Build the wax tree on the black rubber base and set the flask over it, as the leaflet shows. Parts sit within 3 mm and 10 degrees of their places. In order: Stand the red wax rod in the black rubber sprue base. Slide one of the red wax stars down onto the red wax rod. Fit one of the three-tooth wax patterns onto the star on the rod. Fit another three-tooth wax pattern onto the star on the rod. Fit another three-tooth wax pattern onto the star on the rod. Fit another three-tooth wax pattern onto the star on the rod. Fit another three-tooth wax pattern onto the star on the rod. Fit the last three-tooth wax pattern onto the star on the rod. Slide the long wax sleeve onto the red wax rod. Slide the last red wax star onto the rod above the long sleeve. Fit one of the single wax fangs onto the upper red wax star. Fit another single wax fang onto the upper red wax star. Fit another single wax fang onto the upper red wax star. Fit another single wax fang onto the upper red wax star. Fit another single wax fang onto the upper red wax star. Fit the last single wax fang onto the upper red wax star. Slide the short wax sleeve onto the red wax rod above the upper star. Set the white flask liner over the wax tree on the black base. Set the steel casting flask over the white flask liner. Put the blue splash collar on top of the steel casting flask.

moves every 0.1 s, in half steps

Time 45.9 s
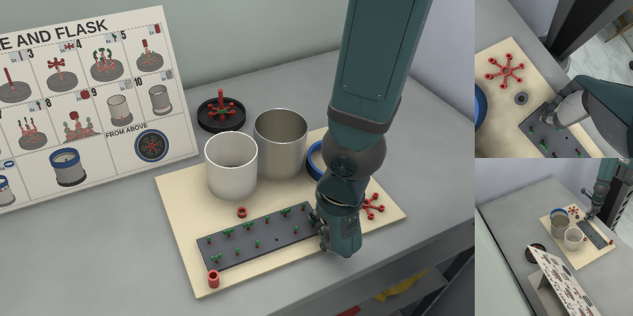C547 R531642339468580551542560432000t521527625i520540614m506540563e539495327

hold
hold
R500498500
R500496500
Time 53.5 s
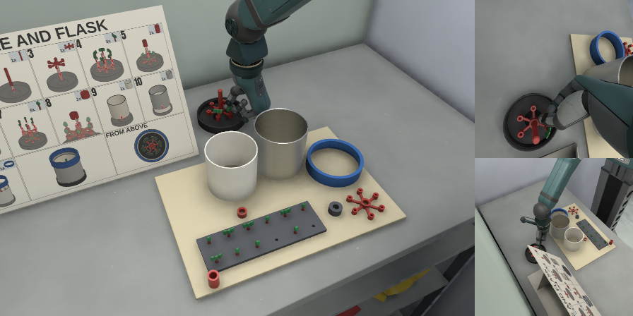C547 R496638413447580529570561463000t521525626i520539614m506540563e549526352

R498498496500512500500
hold
hold
R500500500
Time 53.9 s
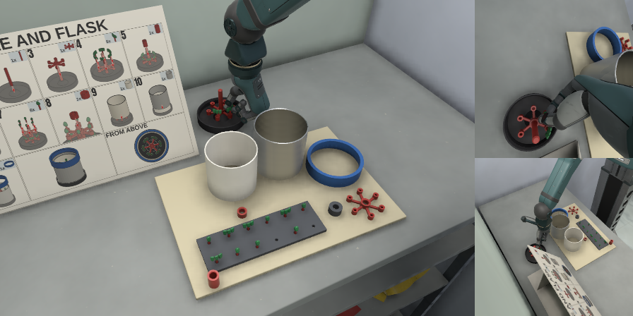C547 R496638413448580531569561460000t521525626i520539614m506540563e548525352

hold
Rt502496500i500501501
Rt503495500
Rt503495500
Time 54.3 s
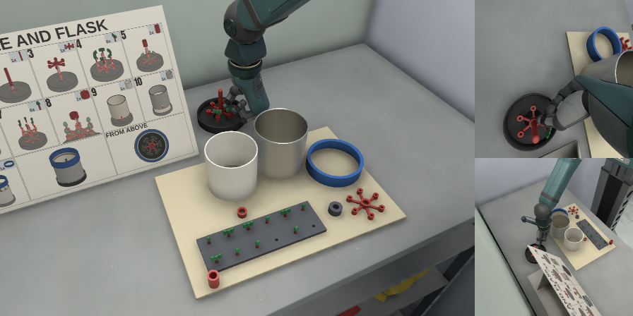C547 R496638413448580530569561460004t523521626i520540614m506540563e548525352

Rt500496500i500501501
Rt498496500
Rt497497500i500501501
Rt498499500
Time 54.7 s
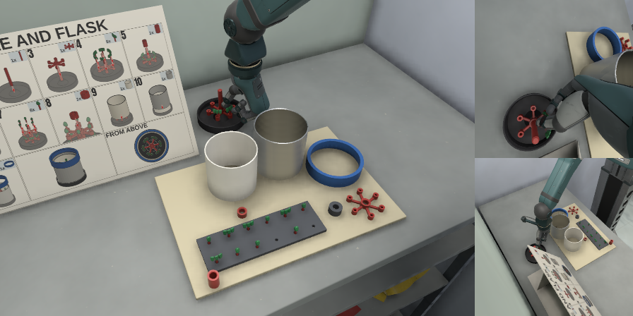C547 R496638413448580530569561460008t521517626i520541615m506540563e548525352

hold
hold
hold
R503498500500502500500t500503499
R504496498
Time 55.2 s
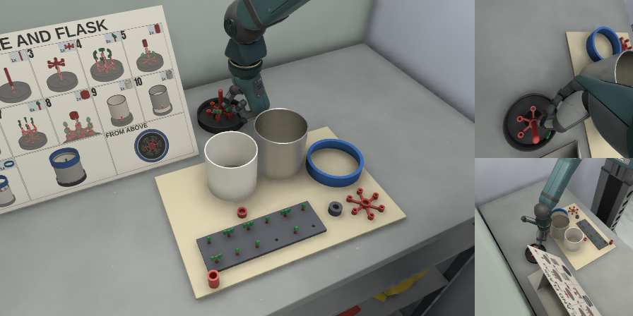C547 R496637413448580531569561460007t521519625i520541616m506540563e548525352

R504490498
R503482497
R501470498500496500500
R501462496498488499500
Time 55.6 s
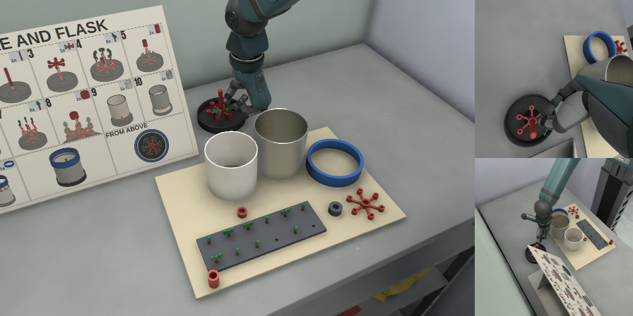C547 R496633413447579530569561461005t521521625i520541616m506540563e549521352

R502458491498468499500
R504464485498448499500
R504470480497428497500
R500474474497416497500
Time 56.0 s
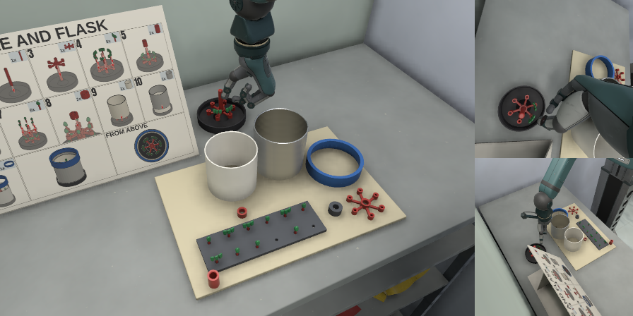C547 R497626408441580505580559492005t521521625i520541616m506540563e550513351

R496476473496410499500
R494478472496408499500
R490482471497406500500
R488484470496406502500
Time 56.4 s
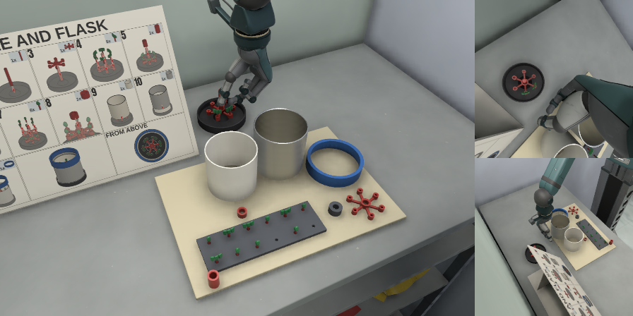C547 R496622402449580470572560536005t521521625i520541616m506540563e551510350

R485486467496406502500
R484486463496406502500
R483488460496406502500
R479488459497406503500
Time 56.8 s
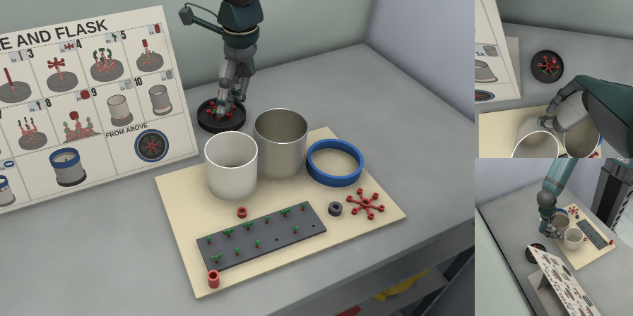C547 R493618392484578440526562574005t521521625i520541616m506540563e548509348

R479488457497406503500
R478490451496406502500
R478492448496406502500
R478494448496406502500
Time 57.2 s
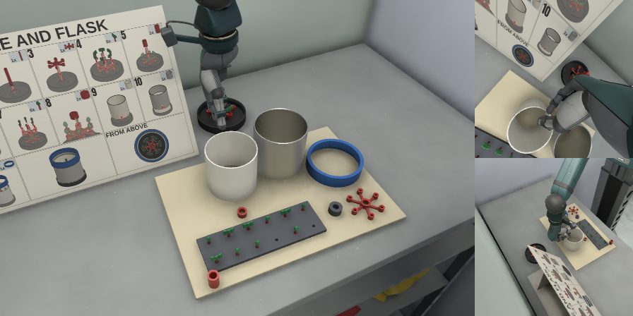C547 R490617383520577440479564574005t521521625i520541616m506540563e544510343

R479494447496406502500
R482496444496406502500
R483498442496406502500
R484500440494406501500
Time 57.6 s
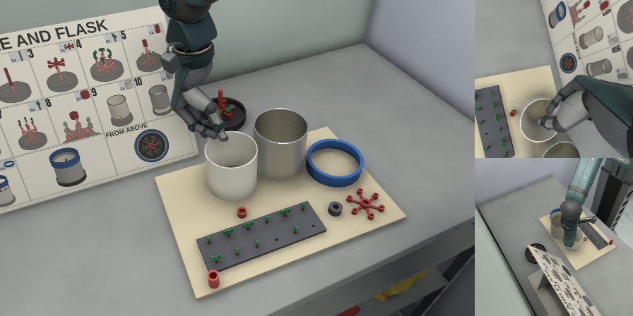C547 R487616371556576469433565536005t521521625i520541616m506540563e539509337

R487502440493408499500
R490504440493408499500
R494506441493408499500
R498506439492406501500
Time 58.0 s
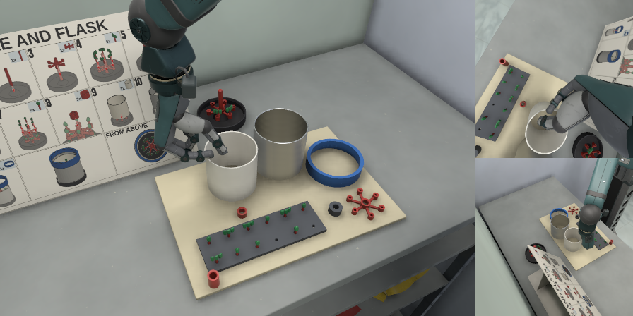C547 R485617359565576507426565483005t521521625i520541616m506540563e534507329

R501508439492406501500
R503510440492406501500
R507514441493408502500
R510514441493408502500
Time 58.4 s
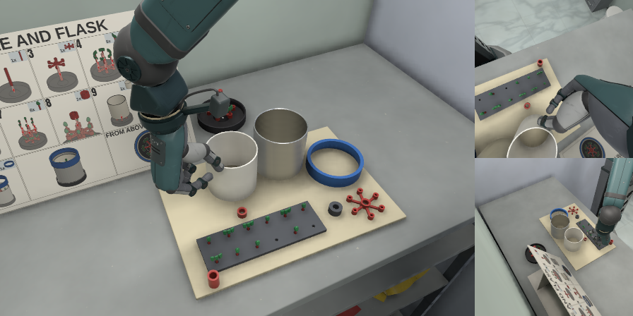C547 R485619348546578543454562437005t521521625i520541616m506540563e532502321

R515518440493408502500
R517520441493406505500
R521524442495406506500
R523526444496408507500
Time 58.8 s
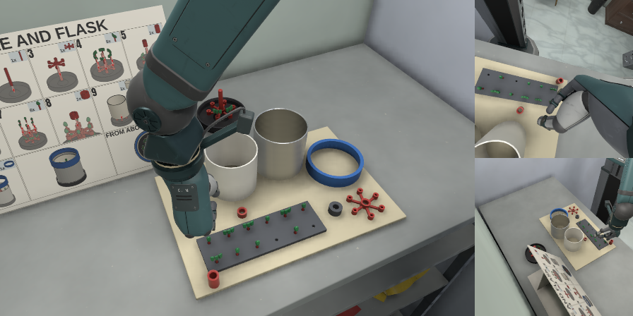C547 R487624336507581558503558419005t521521625i520541616m506540563e531497313

R523530447496410507500
R521532450498414509500
R518534456499424507500
R516536464501438506500
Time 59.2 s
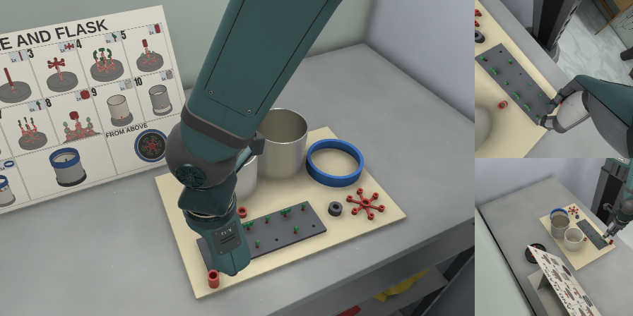C547 R490631325469581550544559432005t521521625i520541616m506540563e531494307

R512536476501458506500
R506532487500474503500
R505520494
R501506498500496500500
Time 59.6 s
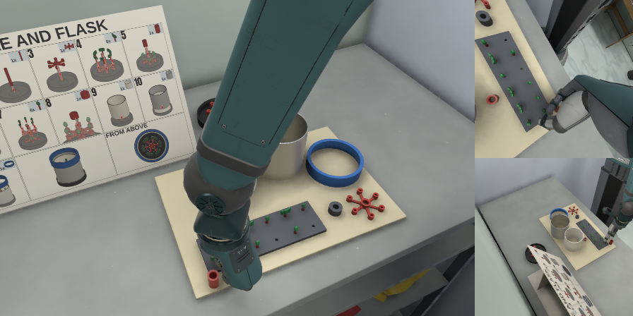C547 R491637322460580545554560441005t521521625i520541616m506540563e529497305

R500500500
hold
Ri500499498
hold
Ri500499499
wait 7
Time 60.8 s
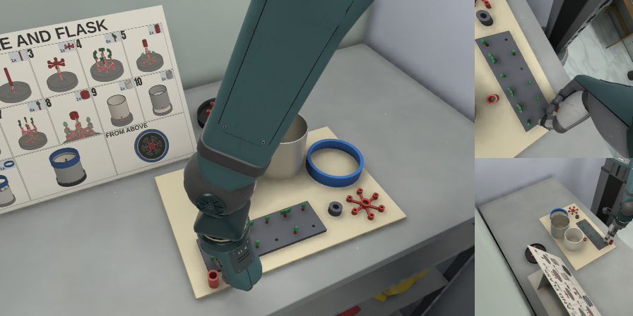C547 R490637322460580544554560441004t521521625i520540614m506540563e529497305

R500512500
R500524500500502500500
R500526500
R500520500
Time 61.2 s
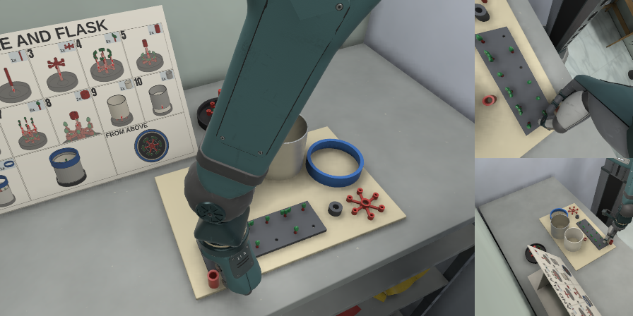C547 R490640322460580545554560441004t521521625i520540614m506540563e528500306

R502512501
hold
R500500500
hold
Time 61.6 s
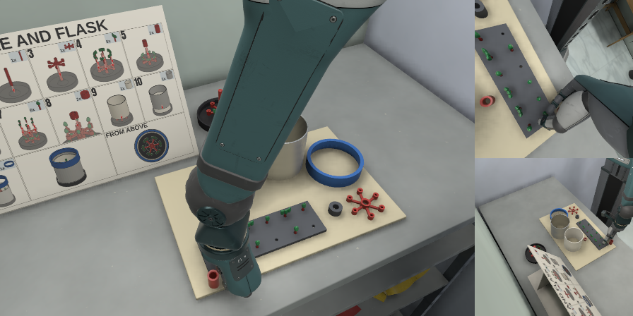C547 R490642323460580545554560441004t521521625i520540614m506540563e527502306

Rt499503500
hold
hold
Rt499503500
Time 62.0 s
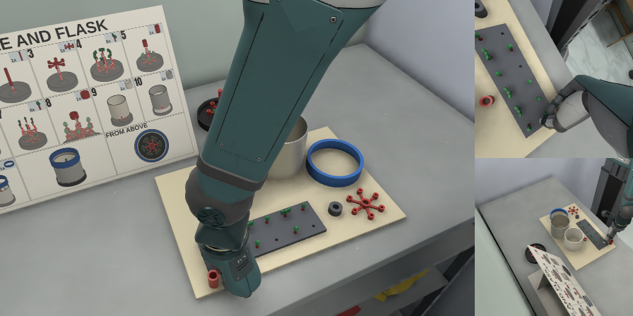C547 R490642322460580545554560441002t520523625i520540614m506540563e527502306

Rt500503500i500499499
Rt501502500
hold
hold
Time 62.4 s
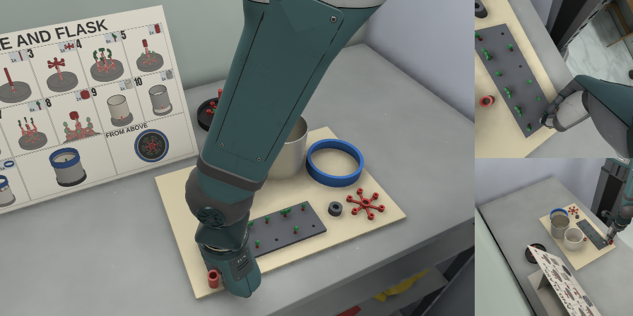C547 R490642322460580545554560441001t521524625i520540614m506540563e527502306

Ri500499499
hold
Ri500499500
Rt501501500i500500501
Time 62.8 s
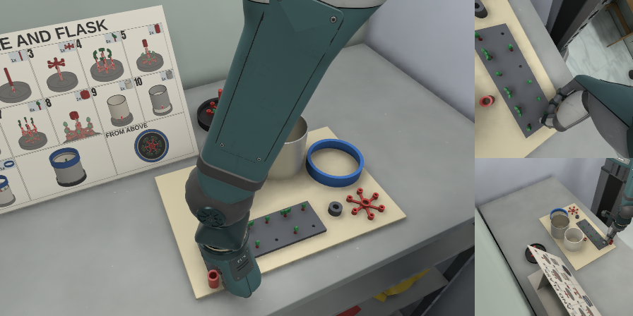C547 R490642322460580545554560441001t521524625i520539613m506540563e527502306

hold
Rt502501500i500501501
hold
hold
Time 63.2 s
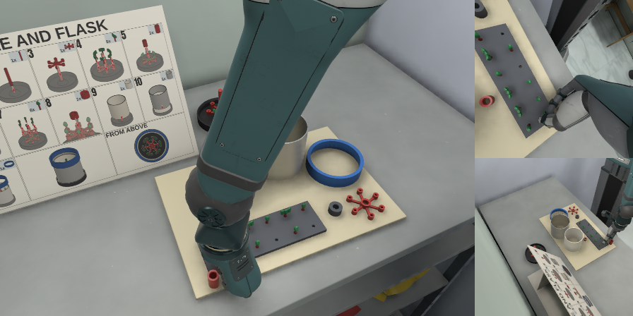C547 R490642322460580545554560441001t522524625i520540614m506540563e527502306

R500496500i500501500
R500490500t500501500
R500488500t499501500
R500486500t498501500
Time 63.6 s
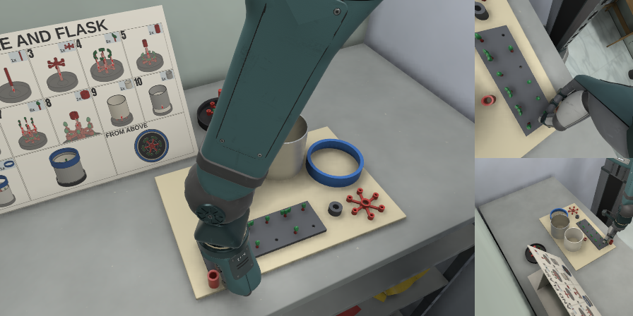C547 R490640322460580545554560441001t523524625i520541614m506540563e528500306

R502480501t498502500i500499499
R502476501t498502500i500498499
R500484500
hold
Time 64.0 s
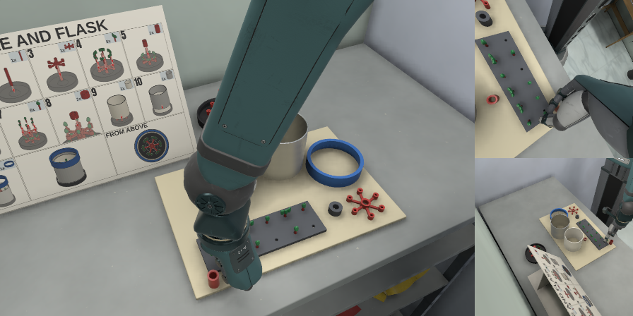C547 R491636322460580545554560441000t520525625i520540614m506540563e529497305

Rt500501500
Rt501501500
R502496501500502500500t502501500
R502482507500510500500
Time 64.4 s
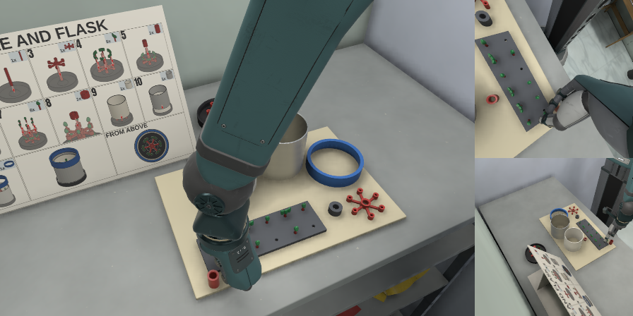C547 R490636322460580545553560440000t521525625i520540614m506540563e529497305

R500464516500520500500
R499452530500538500500
R500448544500556500500
R500448560500574497500
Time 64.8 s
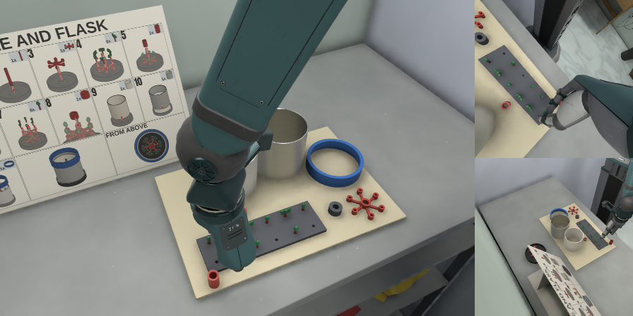C547 R491627329473580554536560429000t522525625i520539614m506540563e533491308

R497450570500586497500
R496456577500592497500
R497460580501594498500
R497466583501594498500
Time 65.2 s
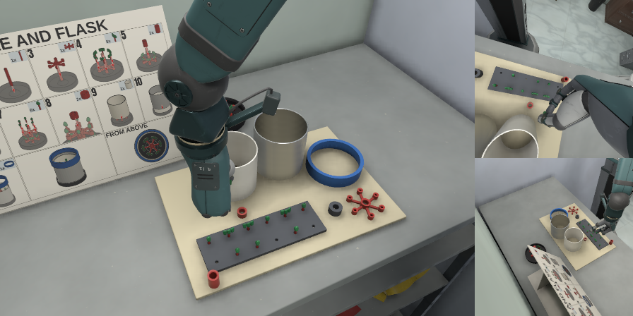C547 R492618344513580559486560421000t522525625i520539614m506540563e537489316

R497472583501594498500
R498476584503594500500
R501482584502594501500
R504486586502594501500
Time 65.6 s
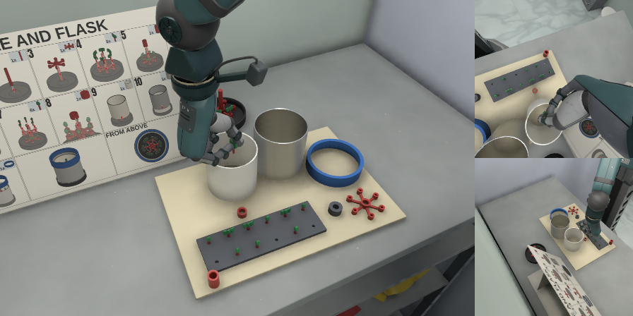C547 R493612361548579538440561448000t522525625i520539614m506540563e540493326

R508490584502592501500
R511492584503592503500
R517496581503594503500
R522500577502594501500
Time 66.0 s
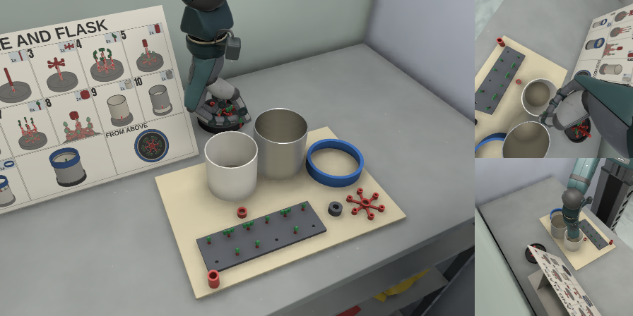C547 R496611378561580500420561499000t522525625i520539614m506540563e543499337

R524504574502592501500
R524508571502594501500
R527508568502594501500
R528512564502594501500
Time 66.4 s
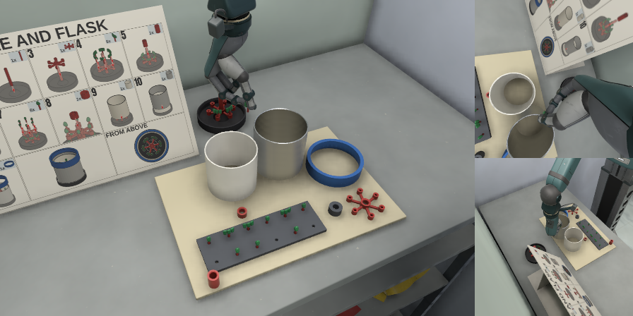C547 R501612391547580462438560550000t522525625i520539614m506540563e549505346

R526514563502592501500
R522518559502592501500
R518520556502594501500
R514524553500594500500
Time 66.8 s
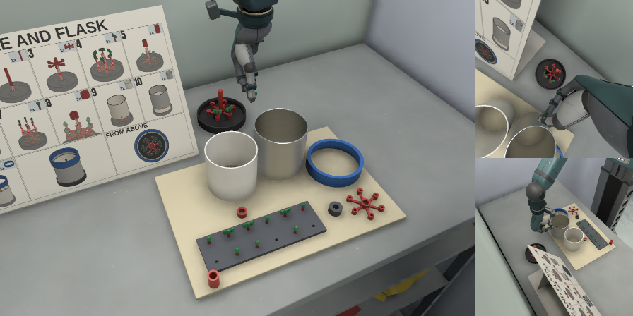C547 R505616403512580441483560578000t522525625i520539614m506540563e554510352

R508526550500594500500
R500530547500594500500
R495534545498592499500
R489536542498592499500
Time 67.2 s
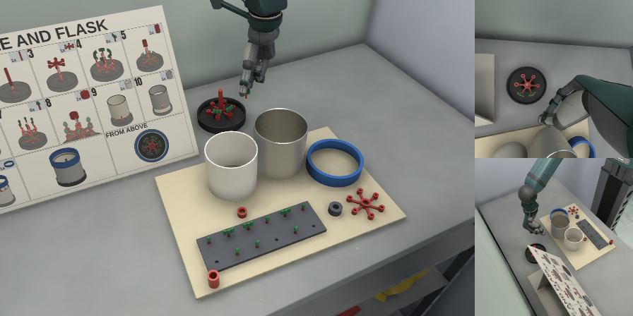C547 R504622413473580446536560571000t522525625i520539614m506540563e555519356

R484538539498588499500i500501500
R482540532500576497500t499501500
R481540526500562497500
R485538519501542498500
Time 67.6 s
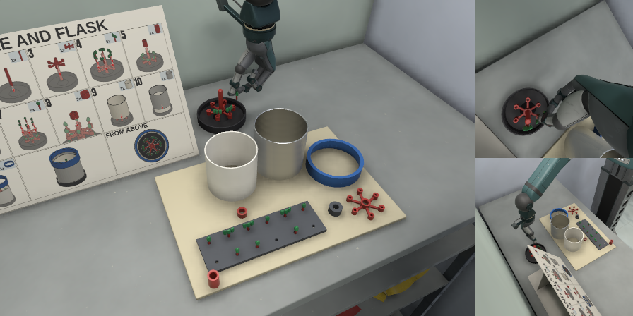C547 R499630421450580467569560540000t522525625i520540614m506540563e555534358

R491534511500526500500t499501500i500499500
R496520505500512500500t499502500
hold
Ri500498500
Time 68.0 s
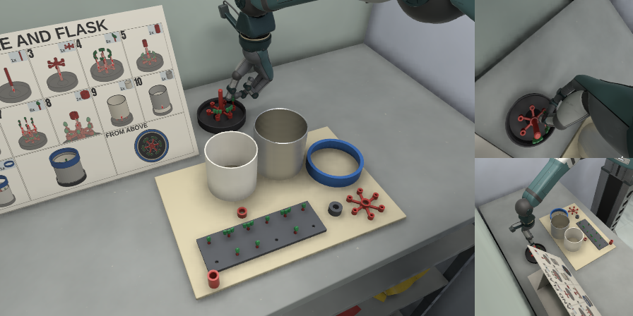C547 R498634423447580473574560531000t521526626i520540614m506540563e555543357

Rt501501500i500498499
hold
R502504501503494503500t502501500i500499499
R502508501503490503500
